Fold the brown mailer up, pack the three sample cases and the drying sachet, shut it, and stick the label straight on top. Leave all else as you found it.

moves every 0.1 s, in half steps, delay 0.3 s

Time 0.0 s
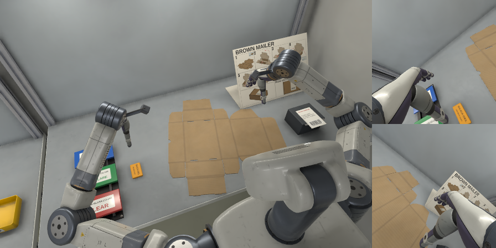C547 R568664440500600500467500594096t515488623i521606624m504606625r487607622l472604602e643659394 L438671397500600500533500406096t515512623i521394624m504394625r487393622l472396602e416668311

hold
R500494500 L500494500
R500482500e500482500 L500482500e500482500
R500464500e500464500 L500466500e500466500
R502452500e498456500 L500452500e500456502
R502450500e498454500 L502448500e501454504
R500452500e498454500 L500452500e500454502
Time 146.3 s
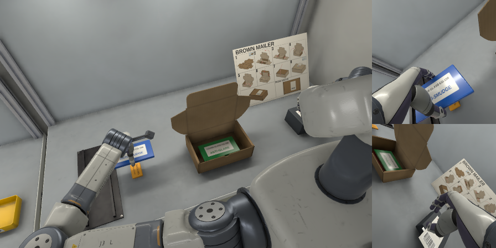C547 R619677424500600500430500571031t515524625i524570625m506570625r490541566l478539560e698618354 L443688384500600499533500406083t515501625i524403626m506403626r490458556l478458551e428634282

L606502504e504534561
L602500515e508540576
L603500525e516544593
L600500532498502500500
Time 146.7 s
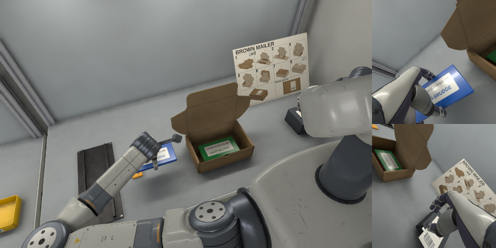C547 R619677424500600500430500571031t515524625i524570625m506570625r490541566l478539560e698618354 L465689381500600499533499406083t515501625i524403626m506403626r490458556l478458551e428636285

L600500534
L599500534
L599500534
L599500536e557528604
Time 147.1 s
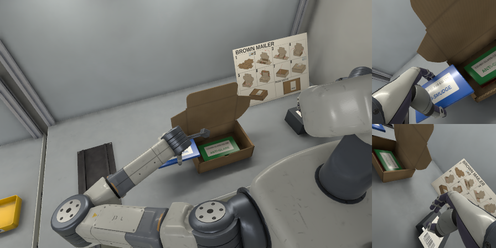C547 R619677424500600500430500571031t515524625i524570625m506570625r490541566l478539560e698618354 L485689385500600499533499406083t515501625i524403626m506403626r490458556l478458551e432645305

L599500536e565520600
L599500536e571520592
L597502535e575518583
L584510536502500500500e569514566
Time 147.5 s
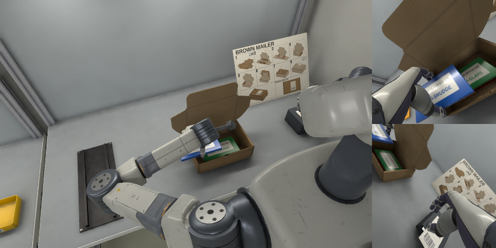C547 R619677424500600500430500571031t515524625i524570625m506570625r490541566l478539560e698618354 L509689393500600499533499405083t515501625i524403626m506403626r490458556l478458551e443654328

L550526538
L522534534
L504522518
L499506504
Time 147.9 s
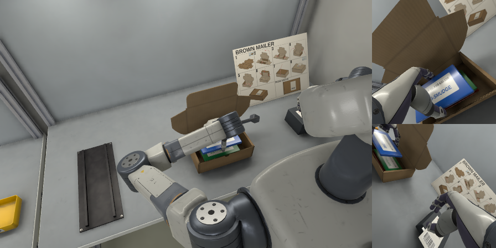C547 R619677424500600500430500571031t515524625i524570625m506570625r490541566l478539560e698618354 L528690401500600499533499405083t515501625i524403626m506403626r490458556l478458551e459657346

hold
hold
hold
L496524507
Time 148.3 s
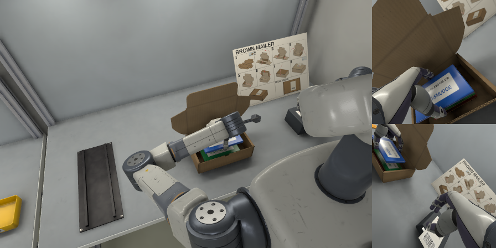C547 R619677424500600500430500571031t515524625i524570625m506570625r490541566l478539560e698618354 L530694405500600499533499406083t515501625i524403626m506403626r490458556l478458551e462659347

L495548514t502484501m499508500r500499499
L496560509
L499556504
L498548500
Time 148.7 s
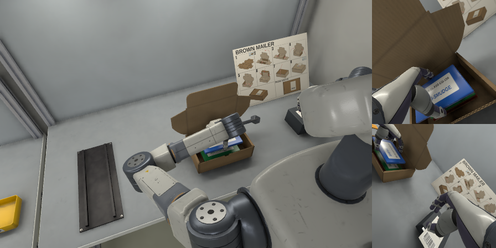C547 R619677424500600500430500571031t515524625i524570625m506570625r490541566l478539560e698618354 L529698406500600499533499405083t515501625i524403626m506403626r490458556l478458551e462660347

L500532500
L500516500
Lt499484501
hold
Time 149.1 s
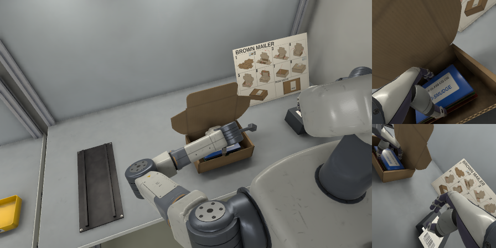C547 R619677424500600500430500571031t515524625i524570625m506570625r490541566l478539560e698618354 L529708407500600499533499405083t516501625i524403626m506403626r490457556l478458551e463665344

hold
Lt500492501i500505501m500504500
Lt501500500i501500500m500501500
Lt500502500i500498500m500498500
Lt500504500i500497500m500496500
hold
Li500498500r500500501l500500501
Lt500501500m500499500r500502504l500501504
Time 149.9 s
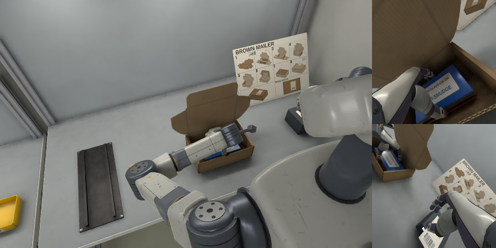C547 R619677424500600500430500571031t515524625i524570625m506570625r490541566l478539560e698618354 L529710407500600499533499406087t516504625i524401626m506401626r490457556l478458551e463666343

Lt500502500i500499500m500499500r500503505l500501503
Lr500502506l501502505
Ll500501503
L500484500t499501500l500500503e496486507
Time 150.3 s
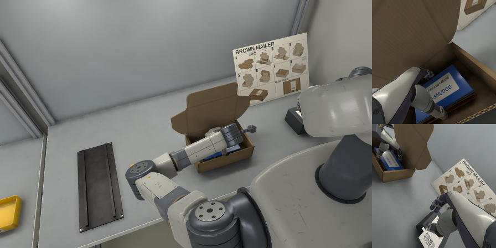C547 R619677424500600500430500571031t515524625i524570625m506570625r490541566l478539560e698618354 L529710407500600499533499405093t516507625i524399626m506399626r490459558l478459553e463666343

L500456500r500500502l500500502
L502430491r500500502
L507414476r500500502l501500501
L489422463r500500502l501500501
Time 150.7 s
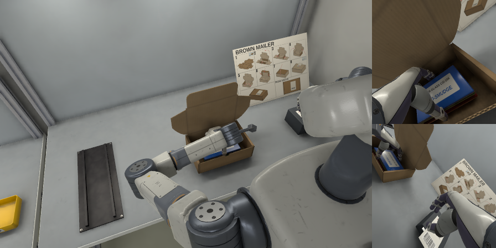C547 R619677424500600500430500571031t515524625i524570625m506570625r490541566l478539560e698618354 L529707407500600499533499405095t515508624i524398626m506398626r490460563l478460557e463665344

L453446458e453470474
L422470457
L406488460l500501501
L401498464
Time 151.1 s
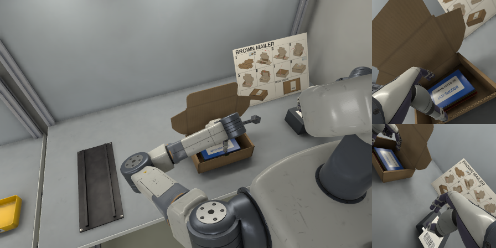C547 R620677424500600500430500571031t515524625i524570625m506570625r490541566l478539560e698618354 L527691401500600500533500405095t515508624i524398626m506398626r490460565l479460559e461659346

L401500466
L403502465e438466402
L401500466
L401500466
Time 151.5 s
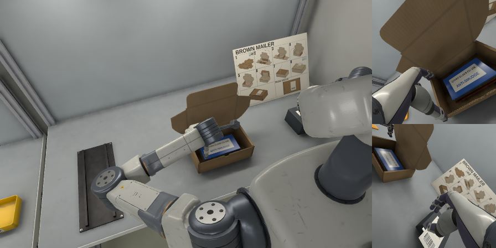C547 R619677424500600500430500571031t515524625i524570625m506570625r490541566l478539560e698618354 L507688393500600500533500405095t515508624i524398626m506398626r490460566l479461560e445655330

L401500464500498500500
L401500466
L401500472
L396504479498498500500
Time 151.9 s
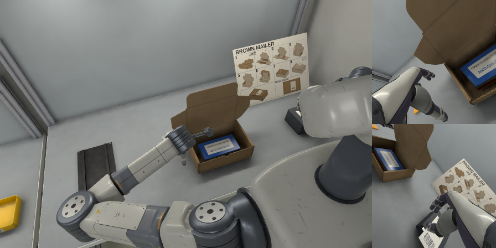C547 R619677424500600500430500571031t515524625i524570625m506570625r490541566l478539560e698618354 L485689385500600499533499406095t515508624i524398626m506398626r490460566l479461560e433647308

L397506489
L398512504500496500500
L399516518
L410534521500496500500
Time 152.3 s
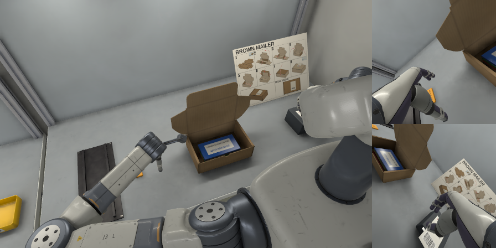C547 R619677424500600500430500571031t515524625i524570625m506570625r490541566l478539560e698618354 L463689380500600499534499406095t515508624i524398626m506398626r490460566l479461560e428638287

L432560518e501508504
L458578512e501512512
L482578504e503520512
L498558500e502518510
